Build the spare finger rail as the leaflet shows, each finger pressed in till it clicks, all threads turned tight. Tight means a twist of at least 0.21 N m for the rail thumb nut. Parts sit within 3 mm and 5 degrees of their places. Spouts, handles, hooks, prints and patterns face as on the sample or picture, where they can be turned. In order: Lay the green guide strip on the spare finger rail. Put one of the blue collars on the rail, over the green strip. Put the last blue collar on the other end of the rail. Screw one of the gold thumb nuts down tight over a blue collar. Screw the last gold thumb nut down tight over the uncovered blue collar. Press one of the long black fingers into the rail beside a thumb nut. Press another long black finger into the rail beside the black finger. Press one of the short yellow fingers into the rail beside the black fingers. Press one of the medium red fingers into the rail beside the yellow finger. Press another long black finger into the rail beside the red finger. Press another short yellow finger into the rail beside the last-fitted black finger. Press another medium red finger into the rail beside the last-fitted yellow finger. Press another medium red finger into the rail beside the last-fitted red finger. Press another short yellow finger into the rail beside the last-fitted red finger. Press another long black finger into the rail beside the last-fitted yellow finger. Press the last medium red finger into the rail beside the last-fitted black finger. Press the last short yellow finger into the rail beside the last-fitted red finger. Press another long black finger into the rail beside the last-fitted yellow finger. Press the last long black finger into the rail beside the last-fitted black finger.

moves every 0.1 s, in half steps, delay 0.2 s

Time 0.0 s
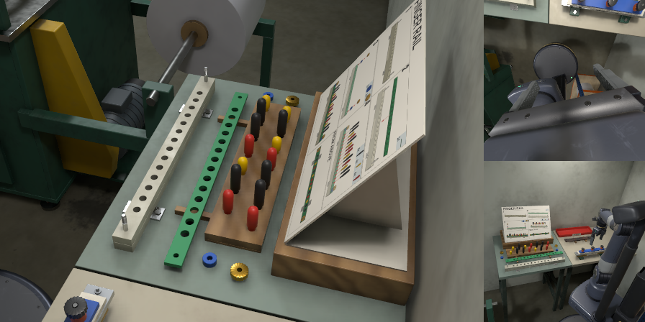C542 R411611376500600501516501401110e344525418

hold
B504501500
B515505500
B529510500
B541514500
B550517500
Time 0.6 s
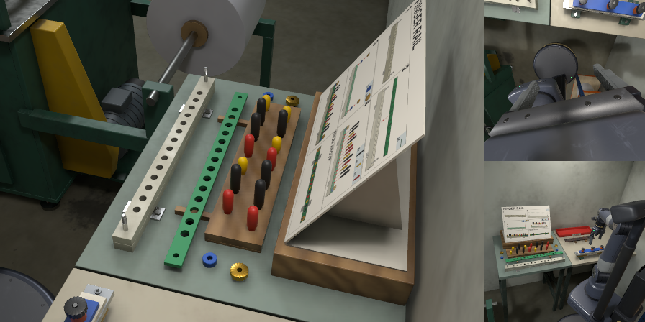C542 R414611377500600501516501401110e346525420

B554519500
B553518500
B549516500
B541514500
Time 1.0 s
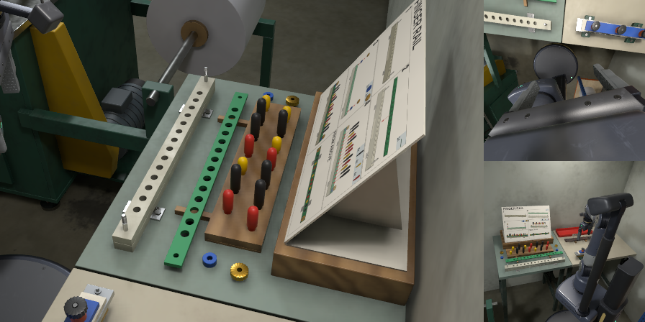C542 R436611389500600501516501401110e366525430

B528510500
B514505500
hold
hold
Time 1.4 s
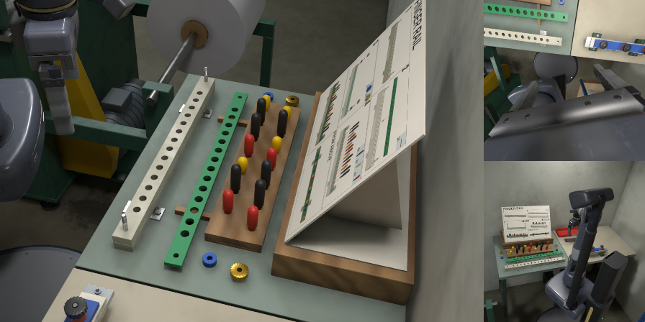C542 R451611397499600500516500401110e383525439

hold
hold
R508508508500494500460
R514520517500488500460
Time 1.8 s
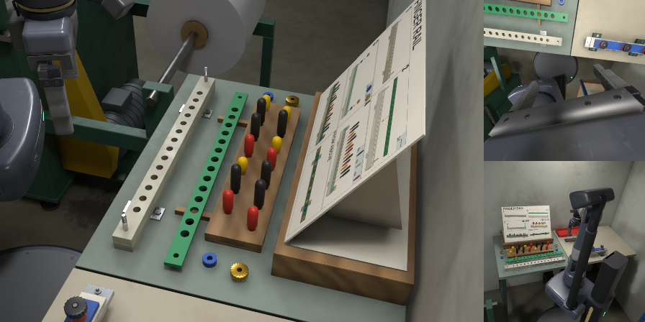C542 R450611396500600501516501401110e383525439

R526536533500480500460
R537550545500472500460
R545556551500466500460
R545558553500466500460
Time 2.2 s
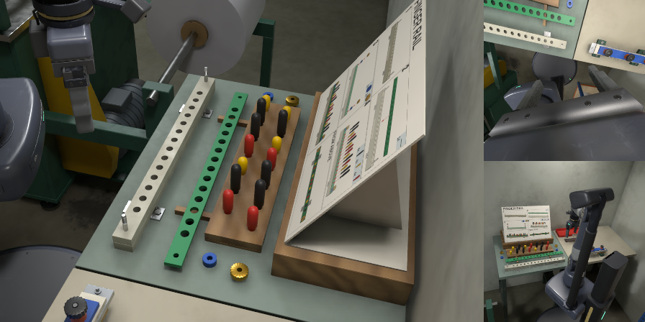C542 R455617402499600500528501404088e385525438

R546560555501466498465
R546560555501464498500
R543558554500464500500
R545558553500466500500
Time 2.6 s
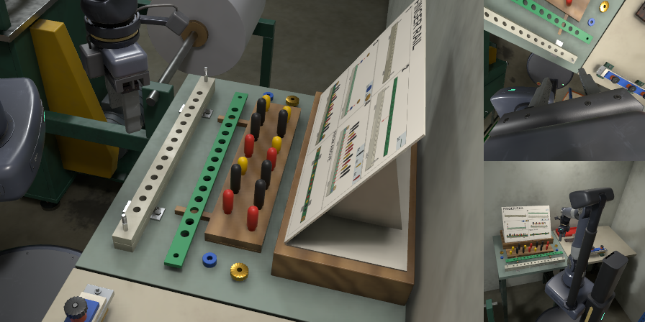C542 R465630414500600500552500415052e396525434

R546558555501466498500
R545558553501466498500
R545558553500466500500
R546558555500464500500
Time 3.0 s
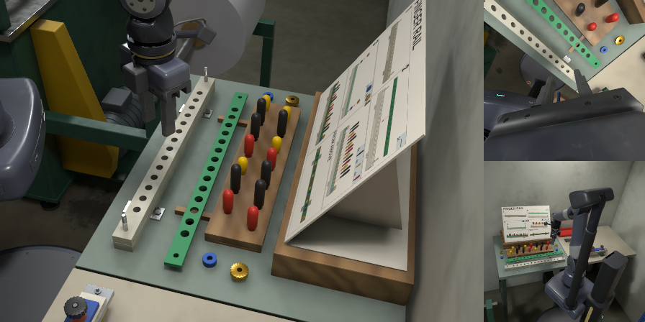C542 R475643425500600500573500431039e411528433

R544558555501464498500
R543560554501466498500
R545560551500466500500
R543562552500466500500
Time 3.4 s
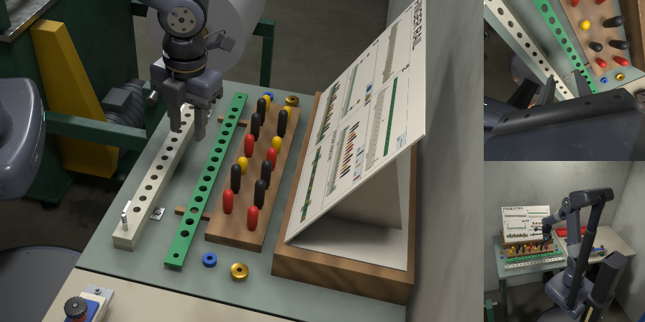C542 R486656437500600500589500454039e427534436

R534566541501474498500
R523568527501482498500
R511556514500490500500
R503538505
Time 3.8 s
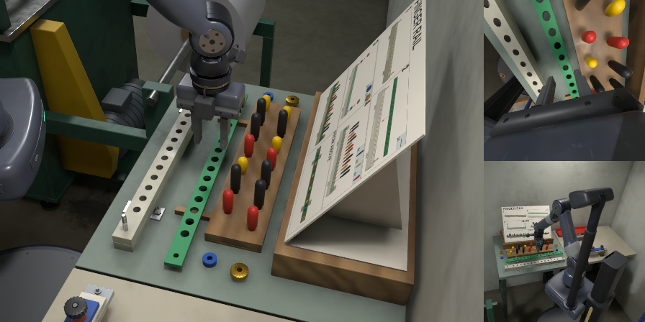C542 R494671447500600500597500474039e443543441

R498518500
R498504499
hold
hold
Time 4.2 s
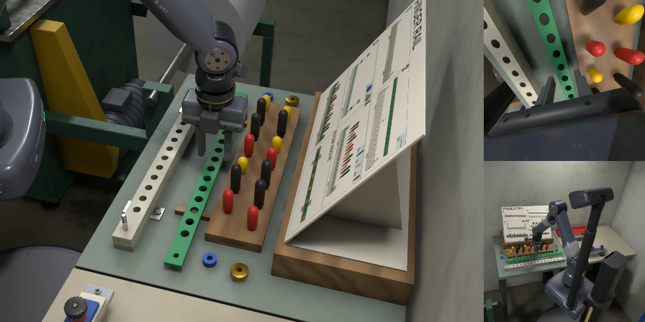C542 R496678448500600500597500477039e449549443

hold
hold
R497498497
hold
R498498499
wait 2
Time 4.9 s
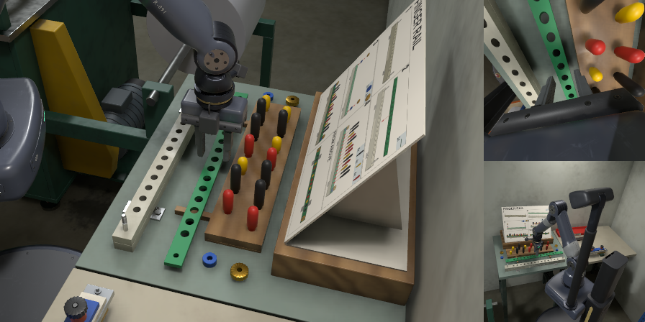C542 R495678448500600500597500477039e449549443

R496512501
R496528501
R496534501
R498528500
R498516500
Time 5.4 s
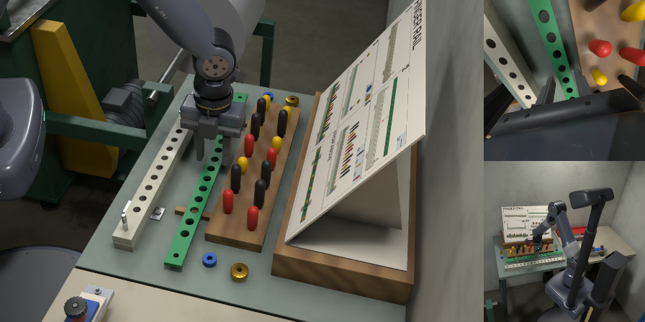C542 R495682448500600500597500477039e451550443

hold
hold
R500498498500500500479
hold
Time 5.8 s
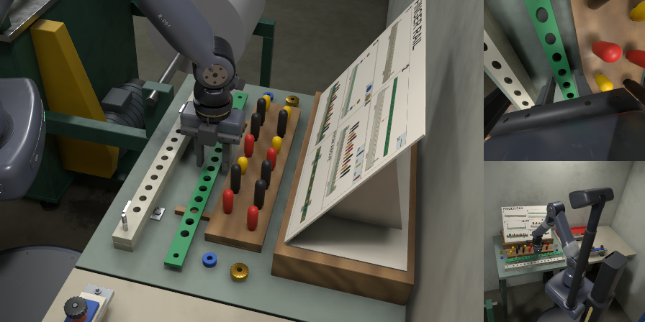C542 R495685448500600500597500477039e454553444

hold
hold
R498498499
R498488499
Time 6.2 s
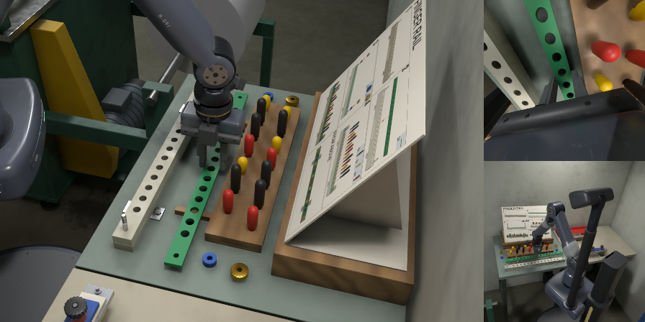C542 R495685448500600500597500477030e454553443

R496472501
R487452505
R474438510
R453444519
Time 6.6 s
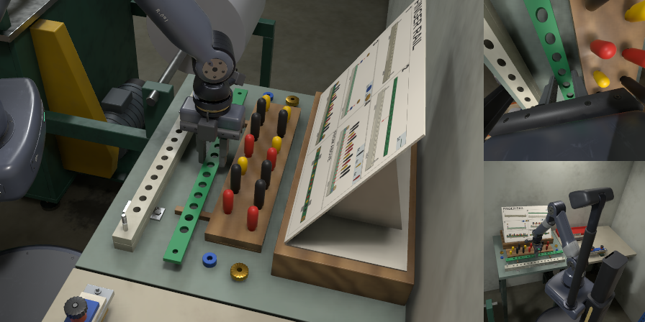C542 R494681449500600500597500477030e452551443

R437458527500502500500
R429470531
R431480529502502500500
R451492520
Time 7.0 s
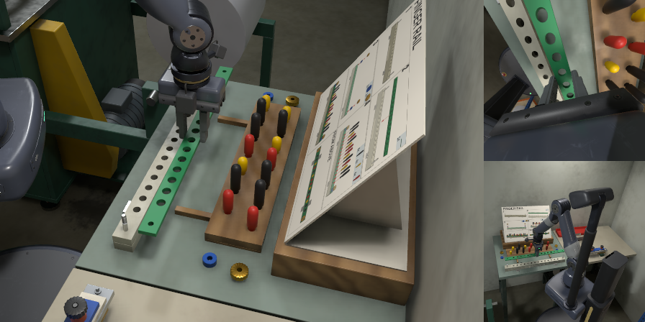C542 R483671454500600499597500476030e440542445

R472500511
R487502505
hold
hold
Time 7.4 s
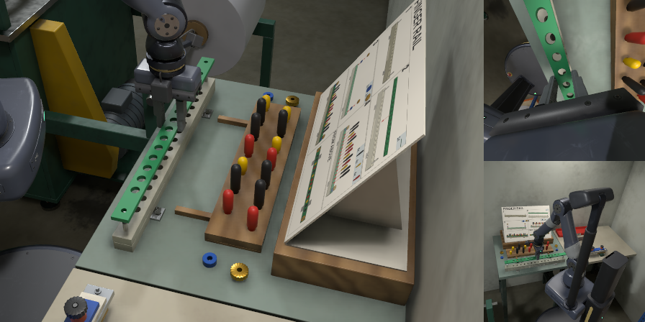C542 R474669458500600500597500475030e433537447

hold
hold
hold
R502500500
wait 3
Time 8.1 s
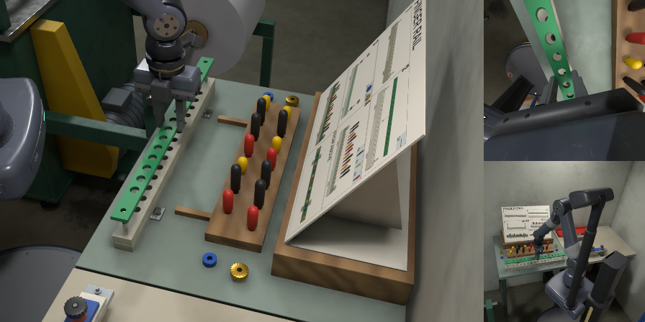C542 R474670458500600500597500475030e433537447

R498500499
R498504499
R500508498498500500500
R500512498499500502500
R500516500502500508500
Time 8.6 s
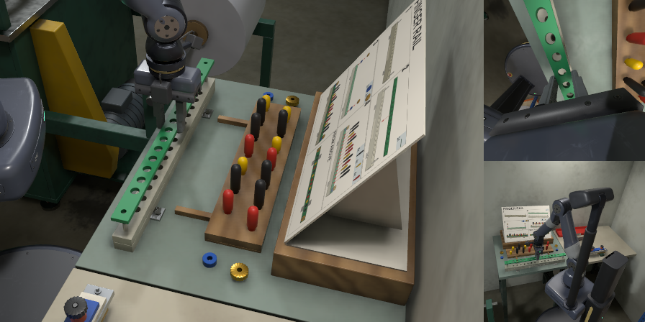C542 R474670458500600500597500475030e434538448

R502518500503500512500
R501522498502500510500
R501522498
R502514500
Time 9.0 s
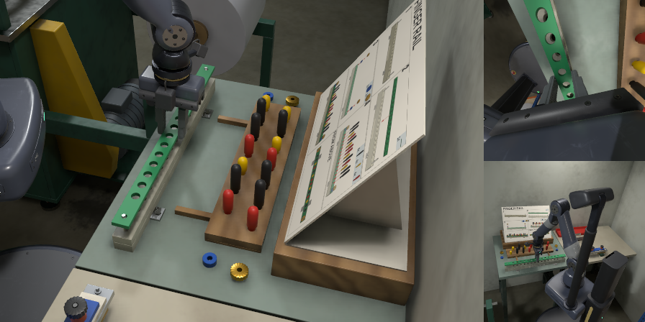C542 R474674458493600501597507475030e438541448

hold
hold
hold
R500506498498500490500
R500512500498500484500
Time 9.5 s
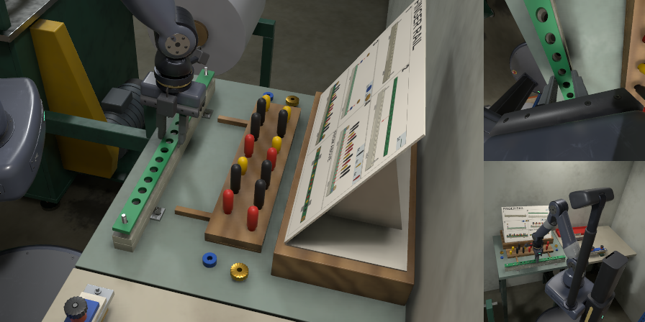C542 R474677458493600501597507475030e441543448

R500512500500500490500
R500508500
R500504500
R500502500500500500511
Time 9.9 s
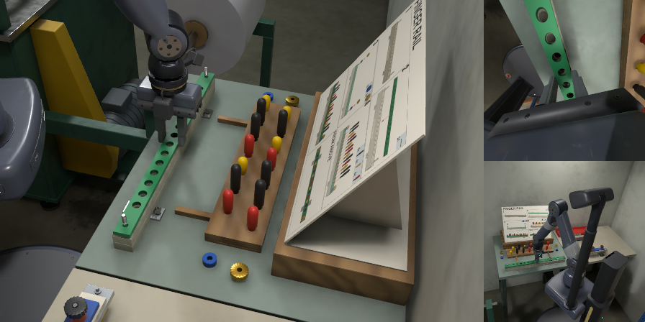C542 R474679458500600500597500475030e441543449

hold
hold
R498500499
R498496499
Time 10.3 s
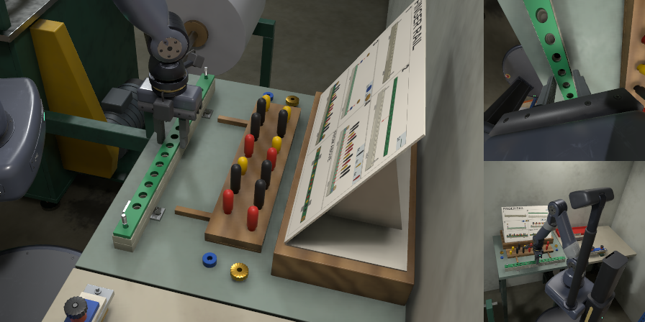C542 R475680458500600500597500475040e442544450

R497484497
R502472489
R513478460
R524492429
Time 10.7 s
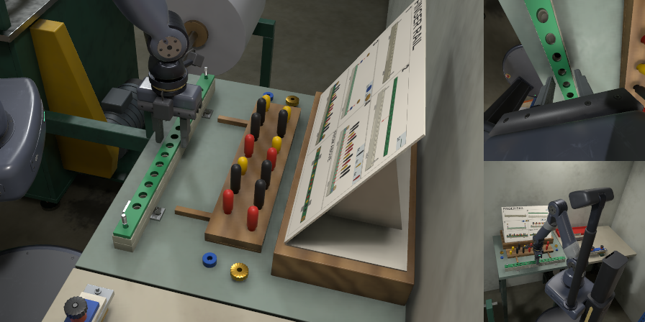C542 R474679458500600500597500475041e441543449

R530502409
R531506404
R532508402
R532508402
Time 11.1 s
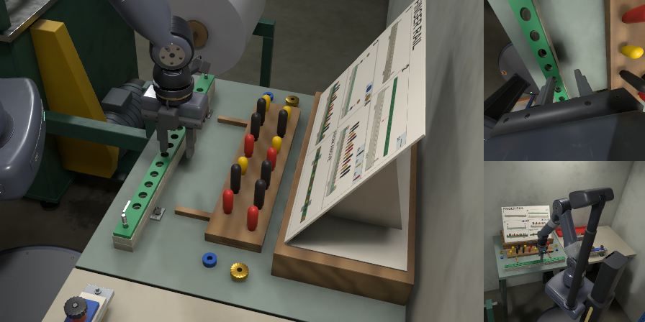C542 R479676445500600500597500475041e441542441

R532506402
R533506404
R532508402
R533508404
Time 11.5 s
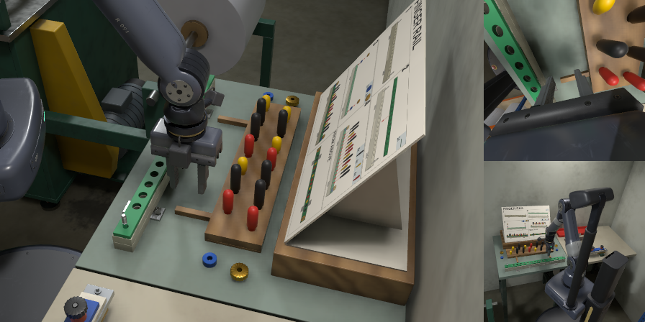C542 R486678423500600500597500475041e445545428

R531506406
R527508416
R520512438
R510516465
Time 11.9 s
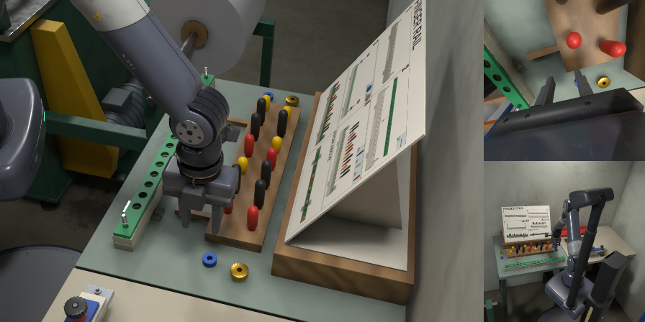C542 R492680402500600501597501475041e448550416

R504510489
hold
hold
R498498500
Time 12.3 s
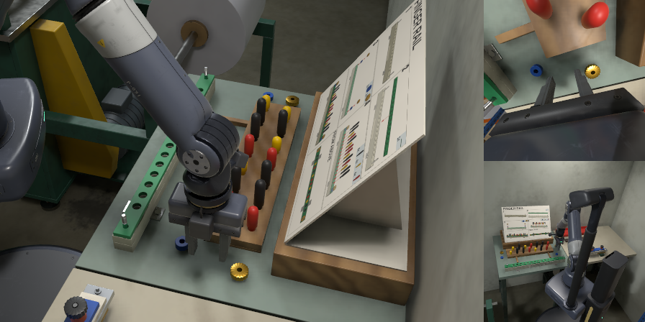C542 R495683393500600500597500475041e450555411

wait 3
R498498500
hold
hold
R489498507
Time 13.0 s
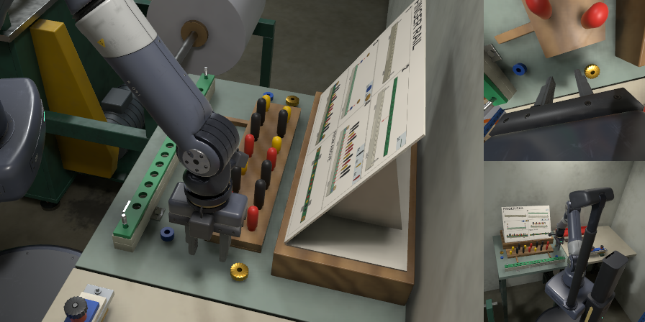C542 R495683393500600500597500475041e450554411

R475496518
R456494531
R440494543
R433492547
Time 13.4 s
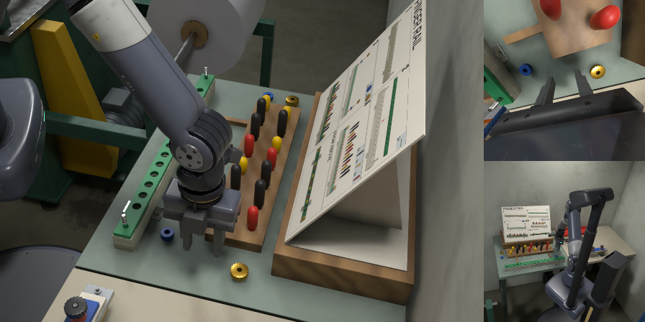C542 R492682396500600500597500475041e449553412

R436494544
R454502531
R477510516
R489508507
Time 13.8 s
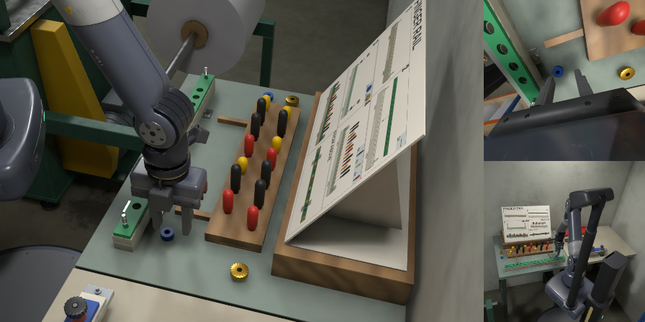C542 R478681406500600500597500475041e444546417

hold
R500500500
hold
hold
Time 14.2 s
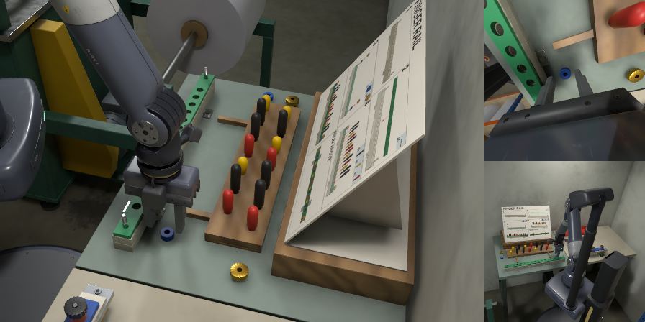C542 R476683407500600500597500475041e444546418

hold
R500510498
R500522498
R500526498
R500522500
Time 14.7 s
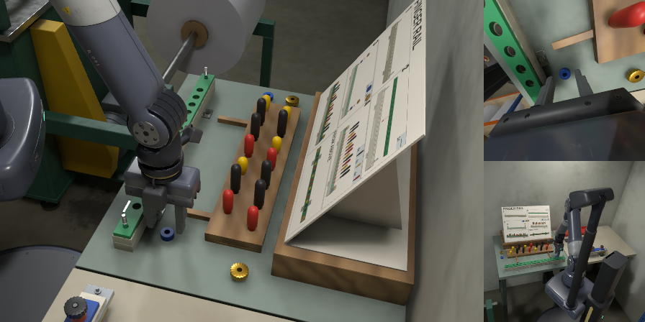C542 R477683407500600500597500475041e445547417

R500514500
hold
hold
R498498500500500500470
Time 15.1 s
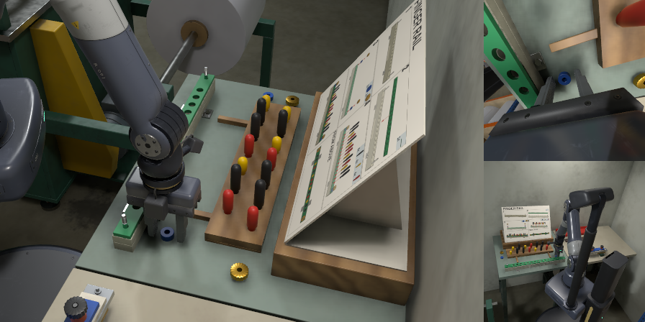C542 R477688407500600500597500475041e448550416

hold
hold
hold
hold
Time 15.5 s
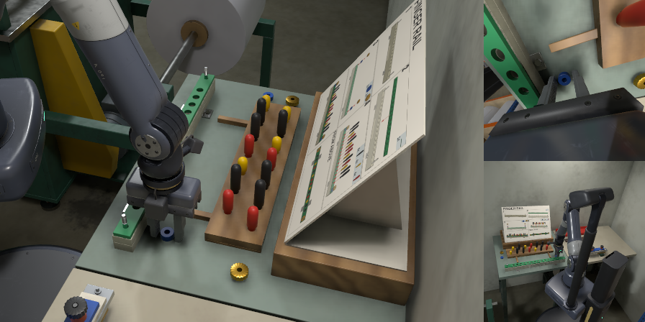C542 R477688407500600500597500475028e448551416

hold
R500496498
R500482498
R496462501
R487434499
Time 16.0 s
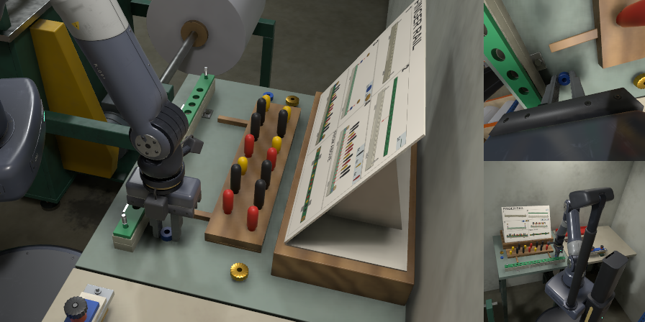C542 R477688407500600500597500475023e448550416

R473416492
R445428484
R421454479500500500500
R432482481
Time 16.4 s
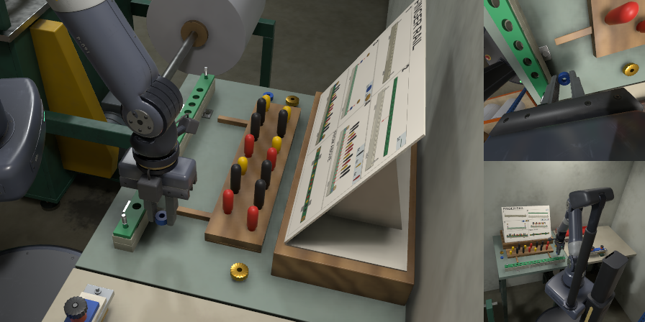C542 R474675406500600500597500475023e437541419

R458498487
R480502494
hold
hold
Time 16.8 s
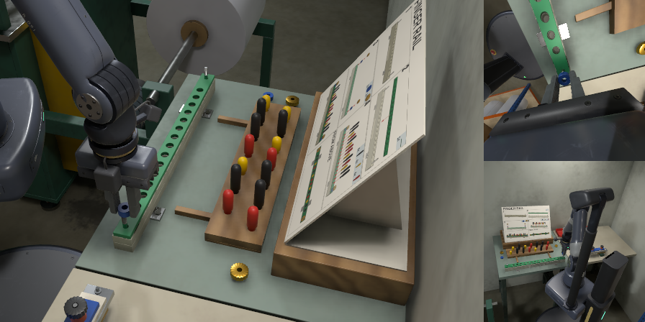C542 R461669403500600500597500475023e426535418

hold
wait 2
R502500500
hold
hold
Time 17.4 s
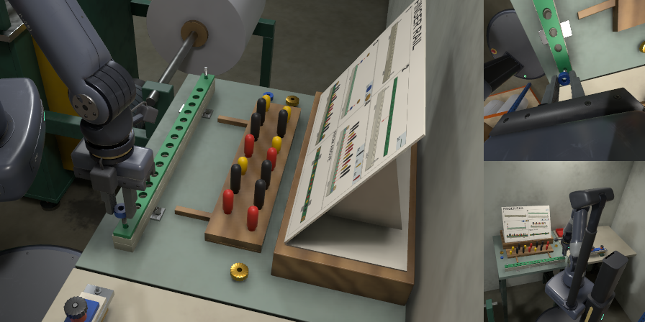C542 R460669402500600500597500475023e426535418

hold
R500502500
R500506502
R500510502
R500514500500500498500
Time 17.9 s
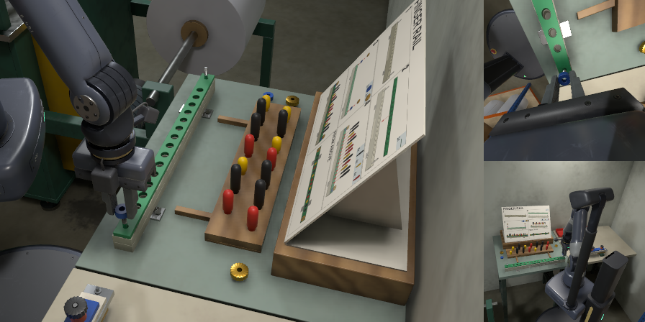C542 R460670402500600500597500475023e426535418

R498518500499500494500
R498520500498500490500
R498520500498500492500
R498518500
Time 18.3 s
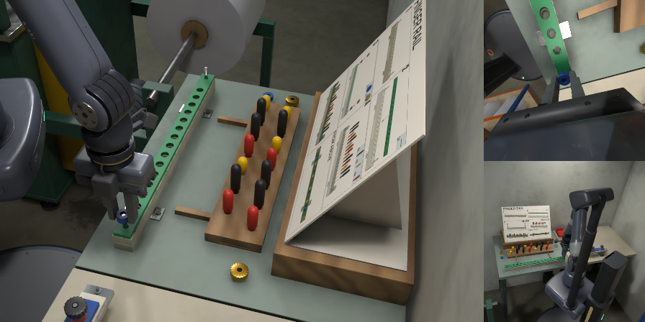C542 R460673403503600499597497475023e429537417

R498512500
hold
hold
R498504500501500506500
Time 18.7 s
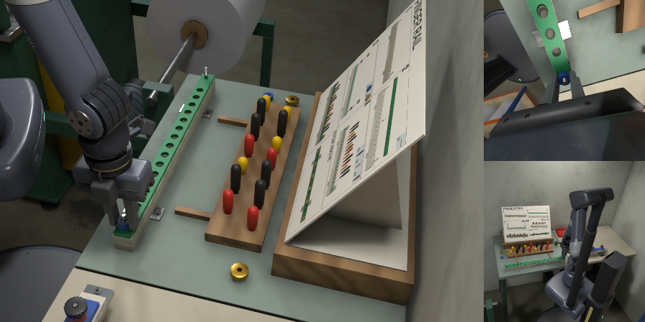C542 R460677403505600498597494475023e431538416

R500506498503500512500
R500506500
R500504500500500502515
hold
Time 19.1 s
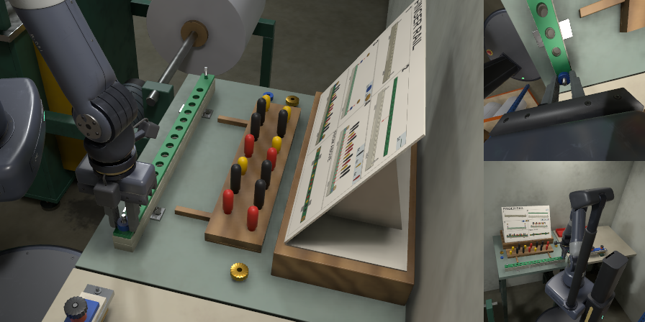C542 R460678403500600500597500475023e433539415

hold
hold
R500496502
R501484504
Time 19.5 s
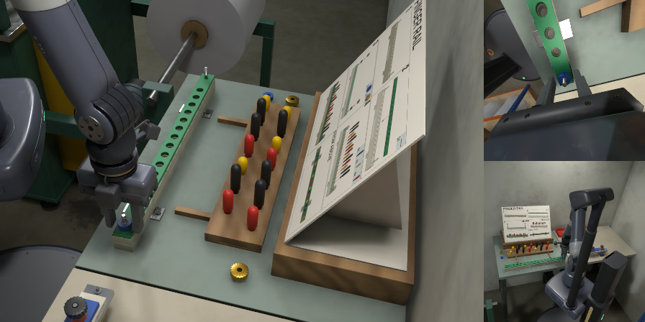C542 R460678403500600500597500475038e434540415

R505472511500500500504
R522472540
R539478569
R549484587
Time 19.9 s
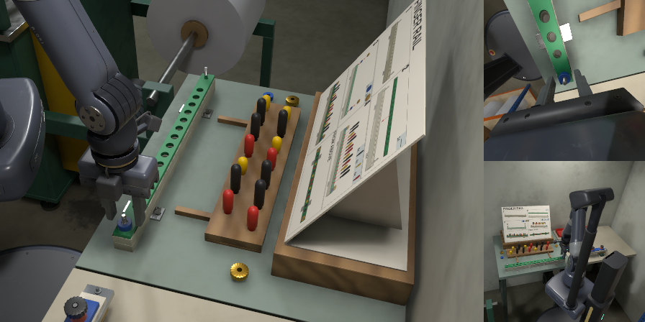C542 R461675404500600500597500475040e431538417

R550490589
R550492591
R551490593
R551490593
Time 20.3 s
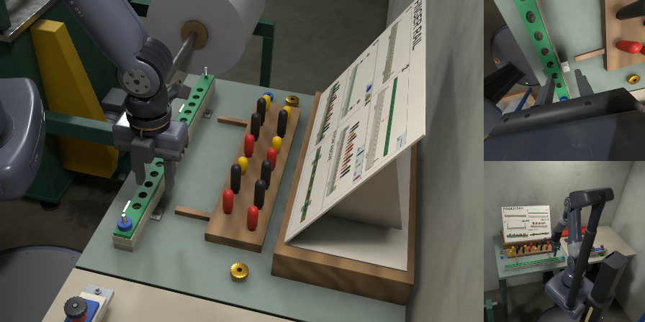C542 R473671423500600499597500475042e433537428

R550492589
R550492591
R550490589
R550490589
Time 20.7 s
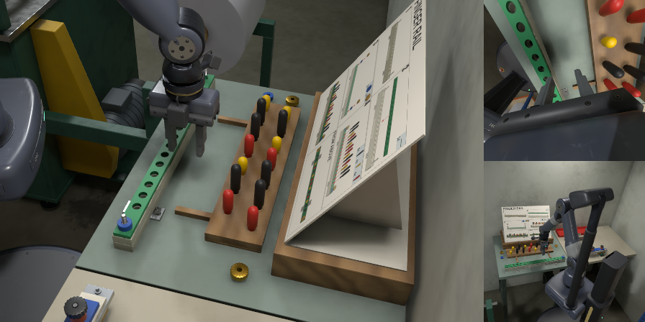C542 R484669443500600499597500475042e437539439

R550490589
R550490589
R550490591
R550490589
